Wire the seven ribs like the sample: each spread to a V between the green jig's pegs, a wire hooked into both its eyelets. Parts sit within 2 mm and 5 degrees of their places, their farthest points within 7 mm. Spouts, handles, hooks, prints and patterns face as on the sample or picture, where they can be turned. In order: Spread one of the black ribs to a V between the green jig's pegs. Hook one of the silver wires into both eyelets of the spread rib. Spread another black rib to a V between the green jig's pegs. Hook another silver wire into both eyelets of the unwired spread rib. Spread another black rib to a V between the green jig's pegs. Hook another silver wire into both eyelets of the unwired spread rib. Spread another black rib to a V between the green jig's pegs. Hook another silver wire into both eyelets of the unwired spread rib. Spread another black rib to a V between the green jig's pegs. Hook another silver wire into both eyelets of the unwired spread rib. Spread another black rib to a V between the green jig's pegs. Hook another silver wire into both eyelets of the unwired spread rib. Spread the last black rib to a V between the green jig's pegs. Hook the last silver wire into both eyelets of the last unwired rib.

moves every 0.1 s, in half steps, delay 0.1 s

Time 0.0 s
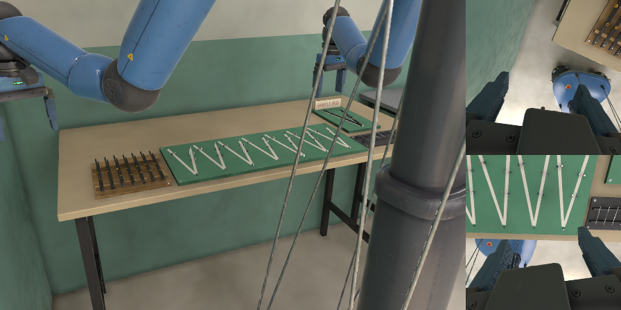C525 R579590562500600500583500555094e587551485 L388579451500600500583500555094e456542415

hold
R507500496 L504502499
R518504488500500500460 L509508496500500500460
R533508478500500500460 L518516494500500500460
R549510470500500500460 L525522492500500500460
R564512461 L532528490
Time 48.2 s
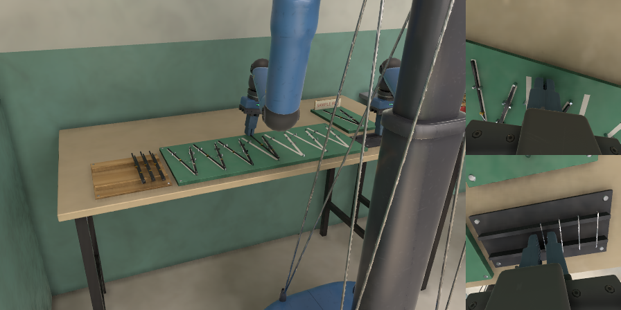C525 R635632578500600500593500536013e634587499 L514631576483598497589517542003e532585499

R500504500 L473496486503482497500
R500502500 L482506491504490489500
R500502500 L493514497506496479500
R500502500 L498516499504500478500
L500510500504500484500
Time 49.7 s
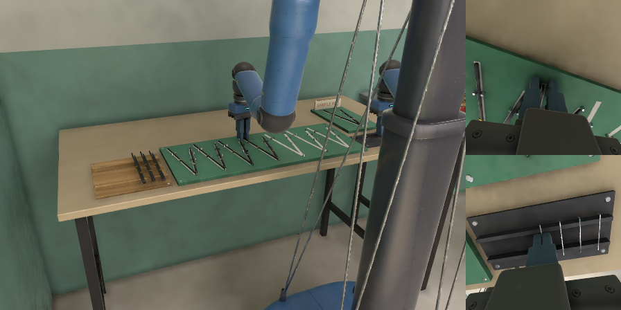C525 R635633578500600500593500536000e634587499 L510634573500600500586500551013e528585496

R498490499 L498488499
R494480498 L495478496
R479474494500496500500 L482472491
R459474489499494502500 L467472485500502500500
R438480483499490502500 L448476480
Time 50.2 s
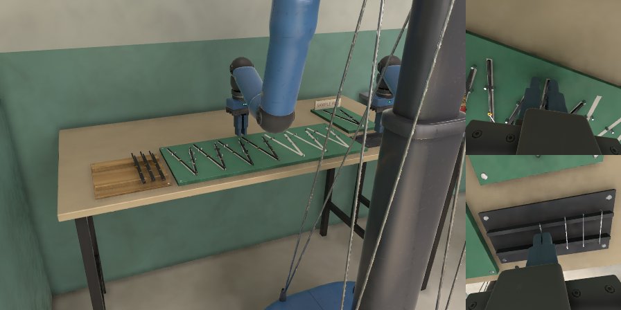C525 R630628577500600500592500538000e635587499 L506628572500600500586500551013e527585496

R421486476500486500500 L432484472500504500500
R407492473500484500500 L420492467500506500500
R397498472500482500500 L415498465
R396500471499482502500 L413498465500504500500
R397500472499482502500 L415500465500506500500
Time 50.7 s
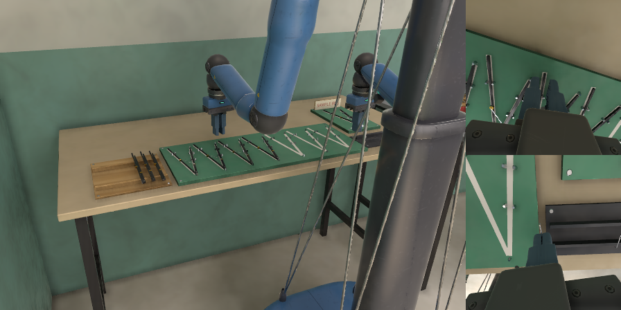C525 R607626570501600501586499551000e640587499 L486626564500600500588500548013e523585495

R396500471499482502500 L413500465499506502500
R396500471499482502500 L413498465499504502500
R396500471499482502500 L413500465499504502500
R393500472499484502500 L413500465499504502500
R393500472499484502500 L413498465500504500500
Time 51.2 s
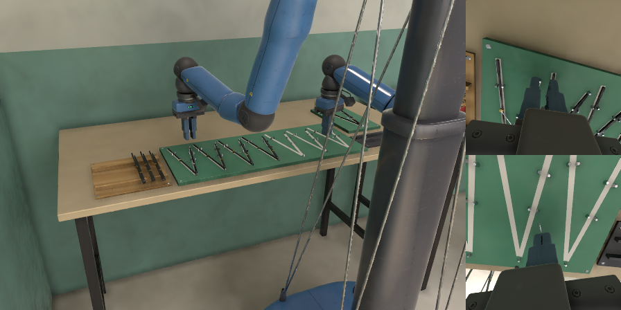C525 R578626562501600500576499565000e637588510 L462626554500600500590500543013e515584495

R395500473499482502500 L413500465500506500500
R396498471499482502500 L413500465
R394498470499482502500 L413498465499504502500
R395502473499482502500 L413500465499506502500
R397506473499482502500 L417502466
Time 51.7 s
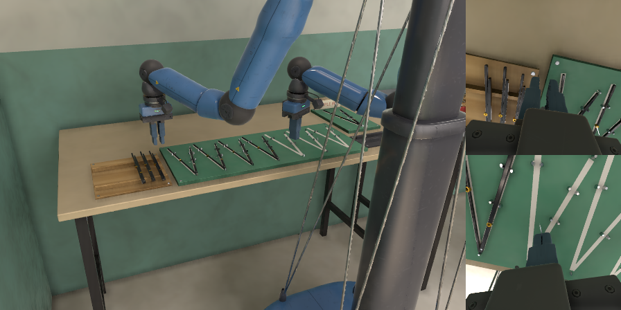C525 R549626554500600500564499576000e621587519 L437626544500600500592500539013e502579497

R409508476500484500500 L426502470500504500500
R426510480500488500500 L439502475
R447508486499492502500 L455502483499502502500
R468506490499494502500 L474500490
R485502494 L490498494
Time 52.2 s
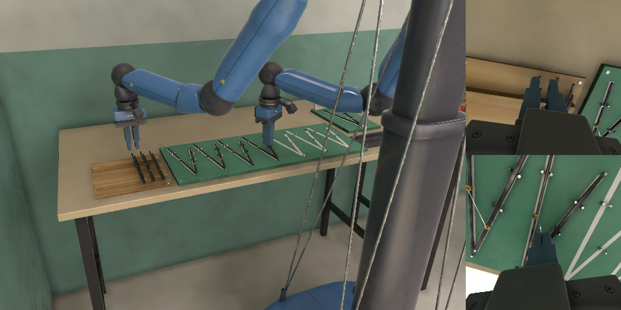C525 R528629548501600500555499584000e603582523 L419627537500600500593500536013e489573498

hold
hold
L500500500
R500502500 L500502500
R502510501 L499510502
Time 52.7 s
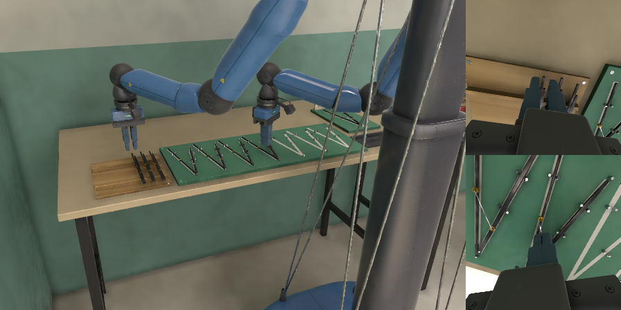C525 R528629548500600500554500584000e603582523 L419627536500600500593500536013e489573498

R502516501 L499520502502502501500
R502514501 L499520502
R502510501 L500518500500500500500
R500506500 L500512500
L500506500
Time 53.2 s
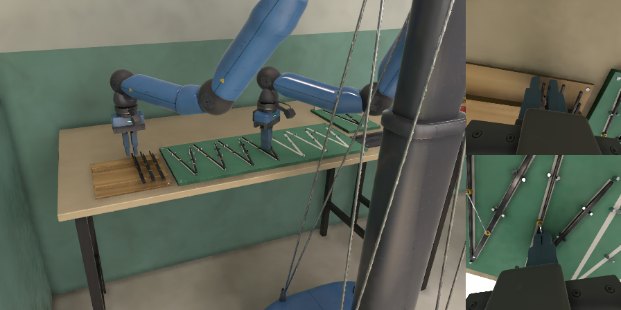C525 R528633548500600500554500584000e603582523 L419632537500600500593500536013e489573498

R500500500
R500500500
R500500500500500500510 L502500501500500500487
R500500500500500500507
hold
hold
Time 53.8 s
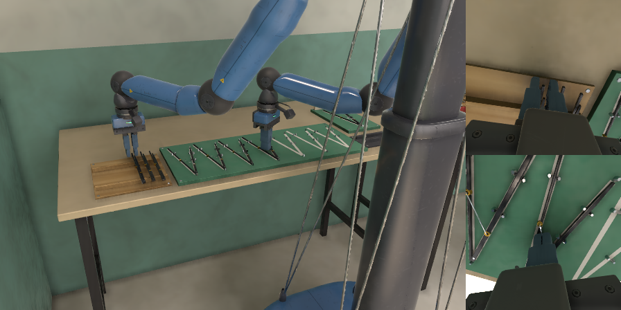C525 R528633548500600500554500584000e603582523 L419633537500600500593500536009e489573498

R500498500 L498498499
R502490501 L494500498499498504500
R504480501500502500509 L491502496497494507500
R514476503 L480502490498486506500
R526476506500504500500 L468500483501478503500
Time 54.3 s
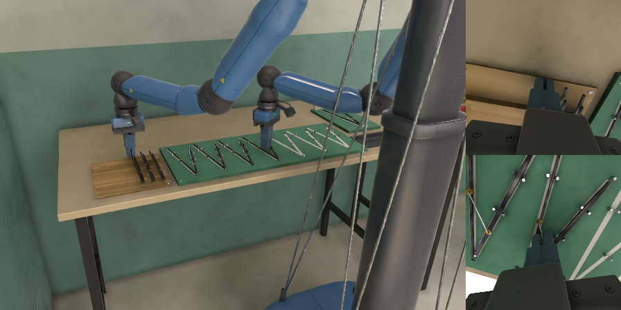C525 R528631548500600500555500584004e603582523 L418633536497600499593503538003e489573498

R539482511500506500500 L461500479501474503500
R550488515500508500500 L462498477501474503500
R560494516500510500500 L478490485
R566498519500510500500 L499482497500496500500
R568498519500510500500 L521474508
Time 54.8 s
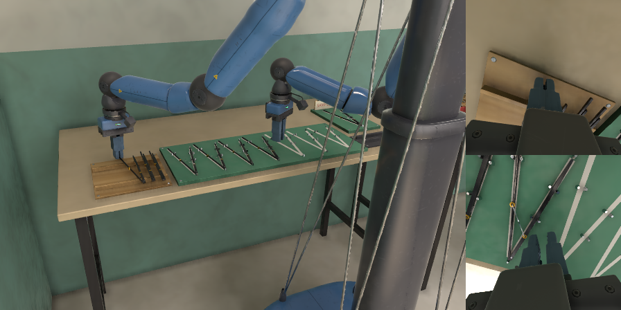C525 R540626551500600500560500580013e612585521 L409632532496600499583504555003e484570498

R568500519500512500500 L539474517499502502500
R566500519501512498500 L557480524
R566500519501510498500 L572486530499504502500
R566500519500510500500 L583494534499504502500
R566500519500510500500 L591500537499504502500
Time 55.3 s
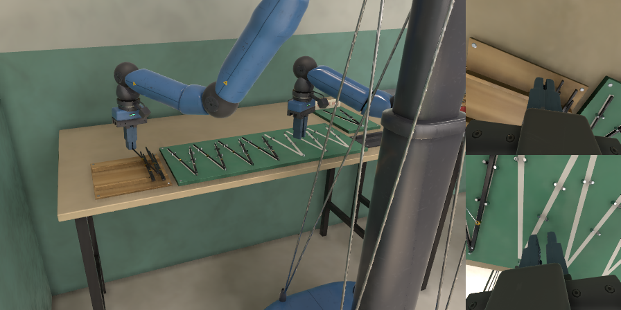C525 R558626557500600500568500573013e625588518 L421626537494600498584506554003e493575497

R566500519501510498500 L593500538499504502500
R566500519501510498500 L593500538499504502500
R566500519500512500500 L594500540499504502500
R566500519500512500500 L592500539500504500500
R566500519501510498500 L592500539500504500500
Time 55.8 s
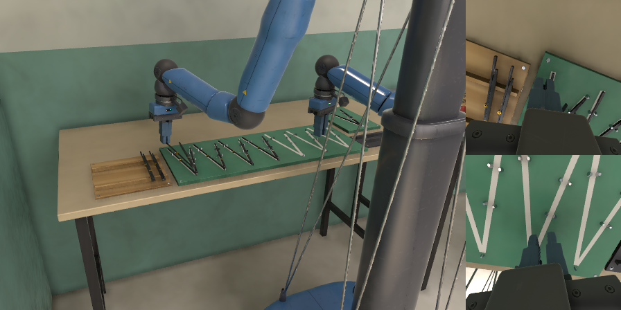C525 R577626562499600500575501566013e635588511 L447626548491600498586509551003e510582495

R566500519501510498500 L593500538499504502500
R566500519500510500500 L593500538499506502500
R566500519500510500500 L592500539499506502500
R566500517501510498500 L592500539499504502500
R566500519501512498500 L593500538499504502500
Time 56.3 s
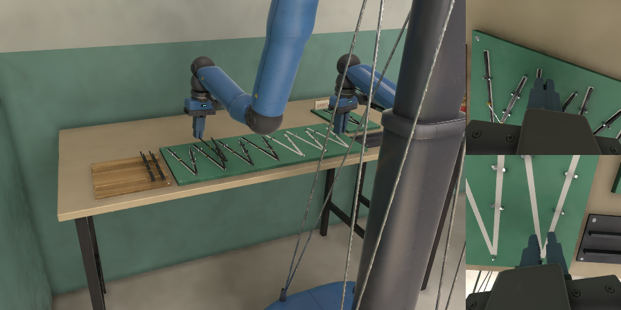C525 R595626567499600500581501558013e640588504 L473626558489599497588511547003e521585494

R566500519501512498500 L595500538
R566498519501510498500 L594500540500504500500
R566500519500510500500 L592500539499506502500
R566500519500510500500 L592498539499504502500
R566500519501510498500 L592498539499504502500
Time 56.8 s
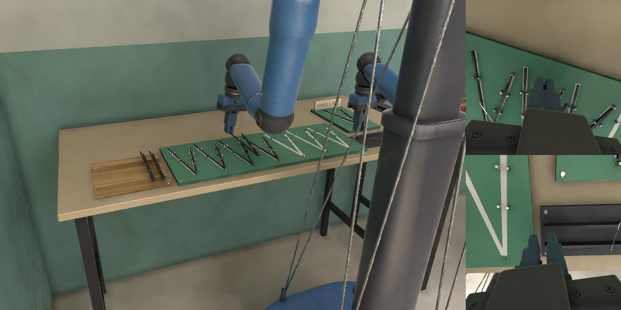C525 R616626573499600500588501548013e638587499 L502626570486599497589514543003e529585497

R566500519501512498500 L592500539499504502500
R566502519501512498500 L592502539500504500500
R564504518501510498500 L590502539500504500500
R556506517501508498500 L582504533499504502500
R548506514500508500500 L567504528499504502500
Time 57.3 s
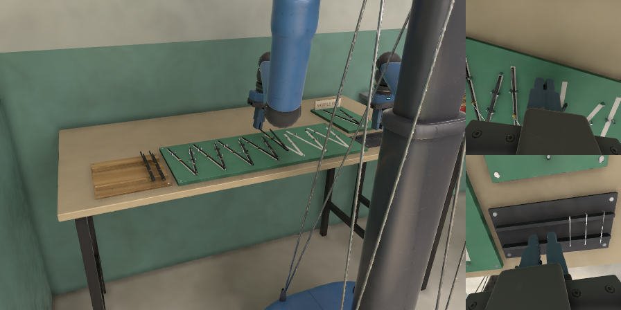C525 R634627578500600500592500539013e634588501 L527627581483599497591516539003e535583505

R535506509500506500500 L546502520
R521504506 L530502511
L515502506
R502500501
hold
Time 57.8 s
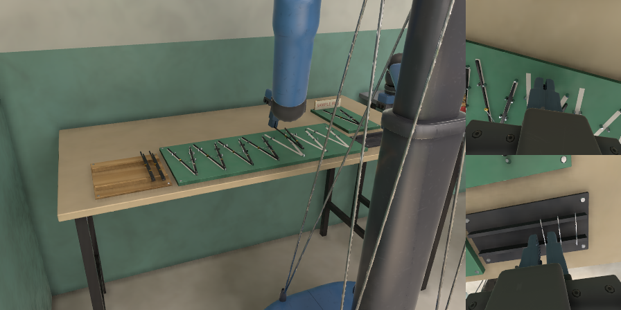C525 R641628580499600500593501536013e633588503 L537627585483598497591517538003e538581508

hold
hold
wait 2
R499498497
L499500497
hold
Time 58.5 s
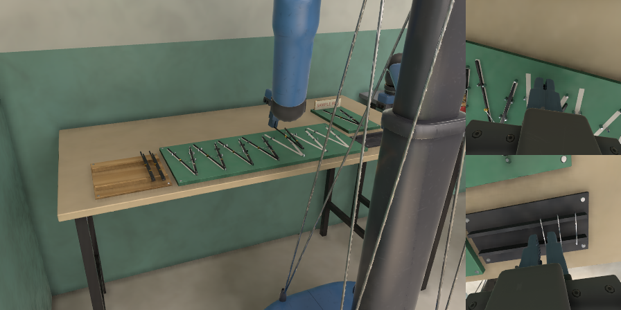C525 R640628580500600500593500536013e633588502 L537627585483598497591517538003e538581508

hold
hold
R500506500 L503506499
R500512500 L503514497500502500500
R500512500 L501518496
R501510498 L499516497500498500500
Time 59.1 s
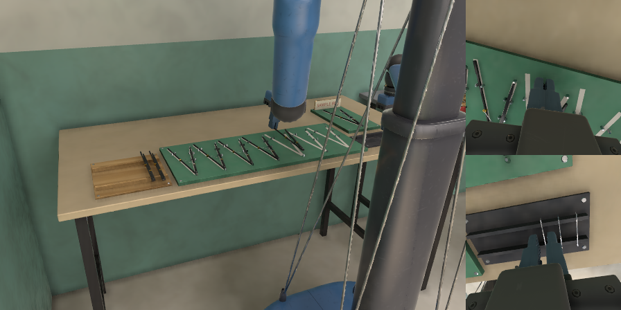C525 R640630580500600500593500536013e633588502 L537630584483598497591517537003e538582507

R501510498 L489508496502492501500
R500508500 L478500490502486501500
R500506500 L473496486503482499500
R500506500 L472496485503482497500
R500506500 L480506490504488489500
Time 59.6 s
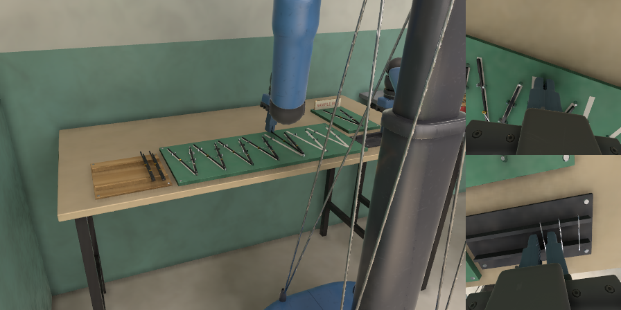C525 R641632580500600500593500536013e633588502 L533631582483599497587516546003e536583505

L493516497506496479500
R500502500 L498516499504500478500
L500510500502500484500
L500504500501500492500
hold
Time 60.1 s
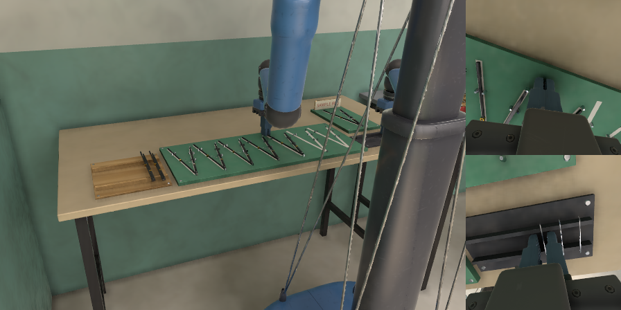C525 R641633580500600500593500536013e633588501 L531634581499600500586501551003e533584502

hold
R500500500500500500487 L500500500500500500510
L500500500
hold
hold
hold
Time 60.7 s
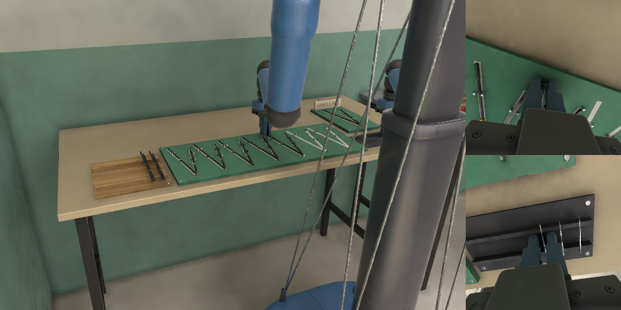C525 R641633580500600500593500536001e633588501 L531634581500600500586500551013e533584502

hold
R501498498 L500498500
R499488497 L498488499
R494480498 L494476498
R482476497500496500500 L480472490
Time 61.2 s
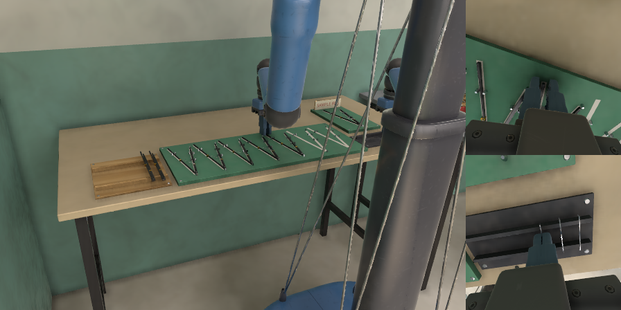C525 R640631580500600500593500536000e633588501 L530631581500600500586500551013e533584502

R467474492500494500500 L461472483500502500500
R446478486500490500500 L437478474500504500500
R431486480500486500500 L420484469500504500500
R421492478500484500500 L407492462500504500500
R412498477500482500500 L402498460500504500500
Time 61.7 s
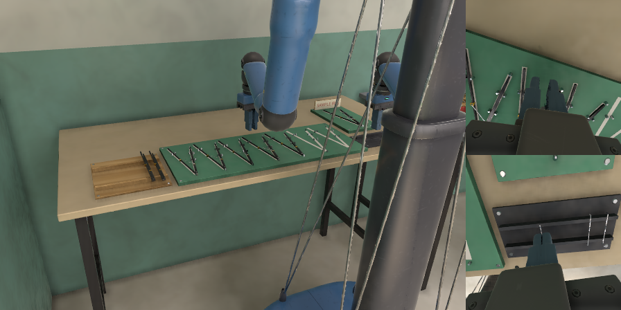C525 R624626576500600500589499546000e636587499 L512626574500600500588500548013e528585497

R410500477499482502500 L400500460500504500500
R410500477499482502500 L400500460499506502500
R410500477499482502500 L399500462
R410500477499484502500 L397500461499504502500
R410500477499484502500 L398500459500506500500
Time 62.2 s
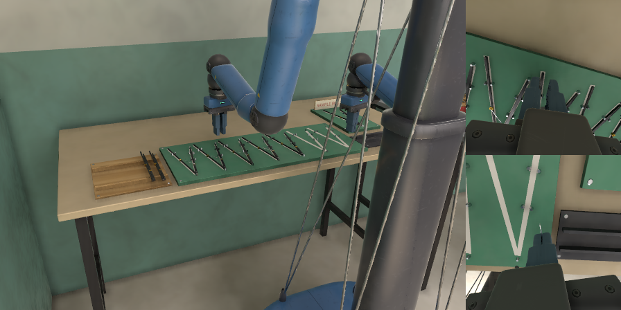C525 R600626569500600500580499560000e640588503 L483626563500600501590500544013e522585495

R410500477500482500500 L398500459
R410500478500482500500 L399500462499504502500
R410500478499482502500 L399500462499506502500
R410500477499482502500 L397498461499506502500
R410500477499482502500 L397498461499504502500
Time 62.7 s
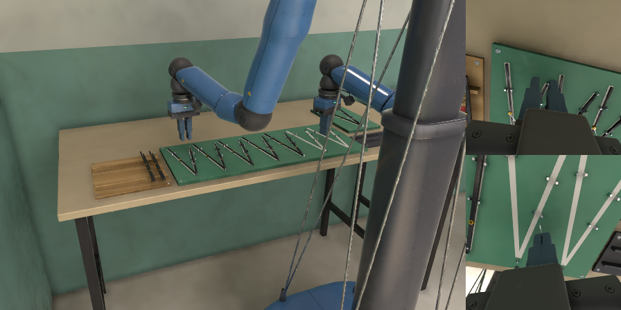C525 R577626563501600501570499572000e636588511 L458626552501600501592499540013e513583496

R410502478499482502500 L399500462499504502500
R412506479499482502500 L402502460499504502500
R422508481499486502500 L413502465499504502500
R438510483499488502500 L429502473
R456508487499490502500 L450502481500502500500
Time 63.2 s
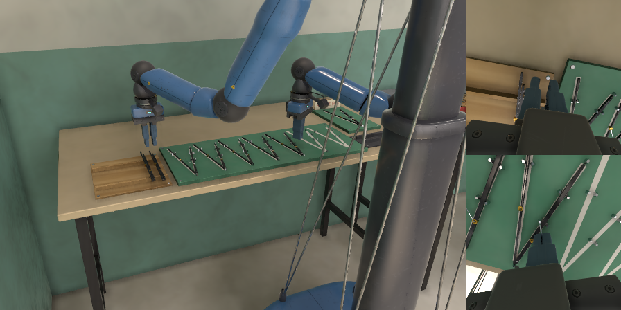C525 R554628557500600500558500582000e623587519 L431627542500600500593500537013e499578498

R473506492500494500500 L468500488
R486502497 L485500494
hold
hold
hold
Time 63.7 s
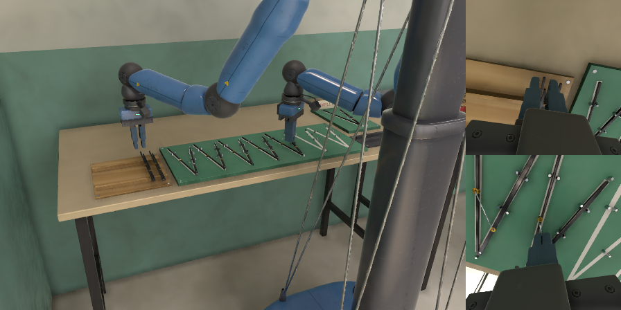C525 R549629556500600500554499584000e618586520 L425627540500600500593500536013e493575498

L500498500
R500502500 L500500500
R500508500 L500510500
R500516500 L502520501500502500500
R500516500 L502522501
R502512501 L500518500
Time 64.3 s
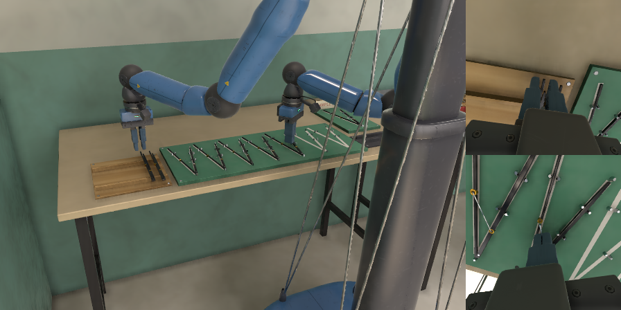C525 R549631556500600500554500584000e619587520 L425630540500600500594500535013e493575498

R500506500 L500512500
L500506500
R500500500
hold
R503500499500500500510 L500500500500500500487
R501500498500500500507
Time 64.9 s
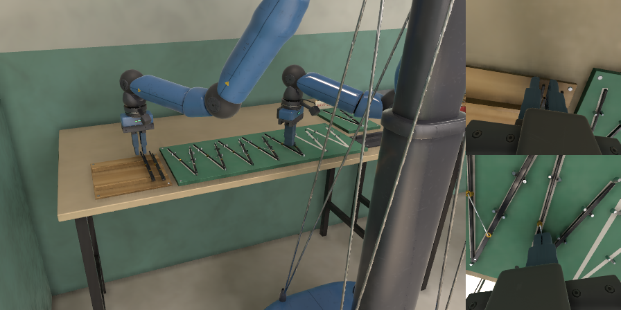C525 R549633556500600500554500584000e619587520 L425633540500600500594500535013e493575498

hold
hold
hold
hold
R502498501 L500498500499498502500
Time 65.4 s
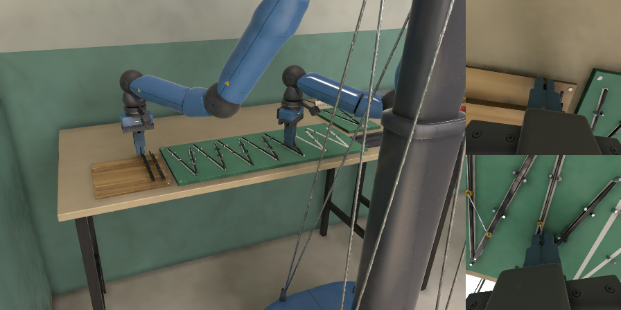C525 R549633556500600500554500584004e619587520 L425633540500600500594500535003e493575498

R502490501 L496500499499496504500
R504480501500500500509 L491502496498494506500
R509476504500502500500 L478502490498488506500
R519478505500504500500 L468500483500480504500
R531482508500506500500 L461500479501474503500
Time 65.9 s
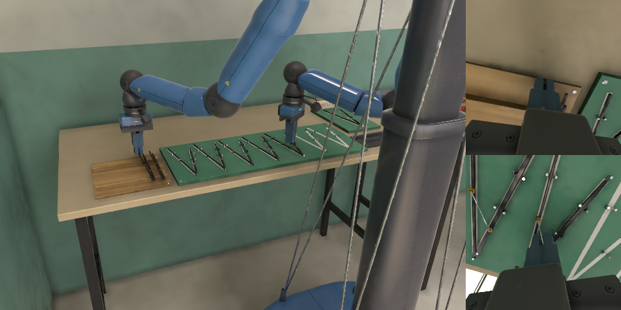C525 R550629556500600500555500584004e619587520 L423633539497600499591504541003e493575498

R541486509500508500500 L462498477501474503500
R549492512500510500500 L478490485501484503500
R553498514500510500500 L499482497
R556500515498510499500 L521476508
R556500515500510500500 L539474517500502500500
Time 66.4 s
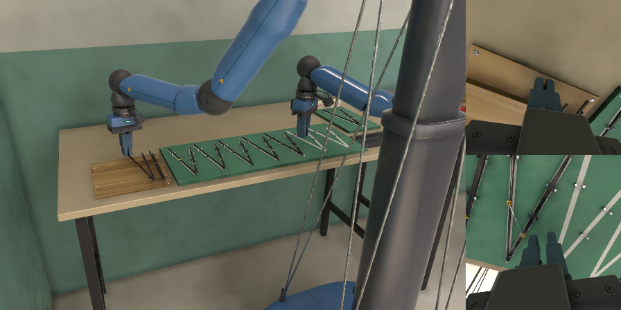C525 R561626559500600500561500579013e627588517 L416631535495600499583504556003e489573498

R554500514500510500500 L559480525
R553500514501510498500 L574486530499504502500
R553500514501510498500 L585494535
R554500514500510500500 L595498538497504501500
R554500514500510500500 L596500539499504502500
